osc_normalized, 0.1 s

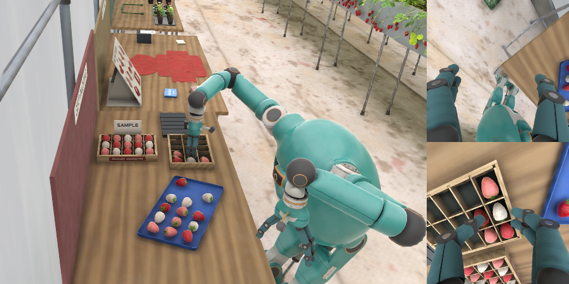R 393 -338 75, 0 0 -100, 49 87 0, 45, tips 0 -32 146, 12 30 147, -12 30 147. L 376 412 226, 0 0 -100, 59 -81 0, 126, tips 0 75 145, 12 -74 147, -12 -74 147. Camera 905 1157 1027, -32 -81 -50, -94 32 8

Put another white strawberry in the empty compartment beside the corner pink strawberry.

[0.009, 0.159, -0.003, -0.001, 0.000, -0.086, 0.27, 0.000, 0.000, 0.000, 0.000, 0.000, 0.000, 0.000, 0.000, 0.000, 0.000, 0.000, 0.000, 0.000, 0.000, 0.000, -1.00, 0.000, 0.000, 0.000, 0.000, 0.000, 0.000, 0.000, 0.000, 0.000]
